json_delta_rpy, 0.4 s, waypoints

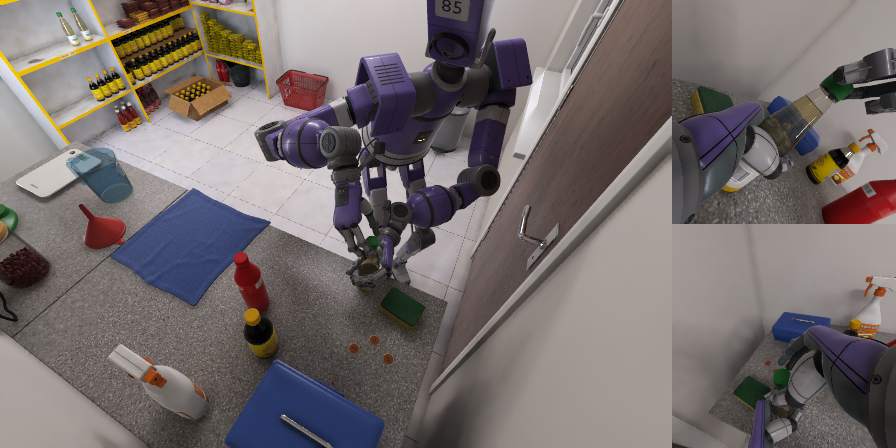R 456 -358 1070, 37 42 -83, 75 -66 0, 41, tips 15 19 124, 24 75 126, 6 75 125, -10 40 66. L 463 -396 950, 16 -98 -14, -99 -16 0, 4, tips 14 -34 123, 21 -59 124, 5 -45 120, -13 -52 120. Camera 841 -563 1632, -62 20 -76, 30 95 0

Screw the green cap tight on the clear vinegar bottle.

{"right": {"position": {"x": -7.2, "y": -20.0, "z": 51.1}, "rotation": {"roll": 0.0, "pitch": -0.1, "yaw": 0.2}, "grip": 0.73, "thumb": {"thumb_x": 0.0, "thumb_y": -14.5, "thumb_z": 0.0}, "index": {"index_x": 0.0, "index_y": 14.3, "index_z": -1.0}, "middle": {"middle_x": 0.0, "middle_y": 14.3, "middle_z": 0.0}, "ring": {"ring_x": 0.0, "ring_y": 0.2, "ring_z": -0.8}}, "left": {"position": {"x": 0.0, "y": 2.3, "z": 0.0}, "grip": 0.10, "thumb": {"thumb_x": 0.0, "thumb_y": 2.8, "thumb_z": -0.4}, "index": {"index_x": 0.0, "index_y": -4.2, "index_z": 0.3}, "middle": {"middle_x": 0.0, "middle_y": -4.5, "middle_z": 1.2}, "ring": {"ring_x": -0.1, "ring_y": -4.2, "ring_z": 0.4}}}
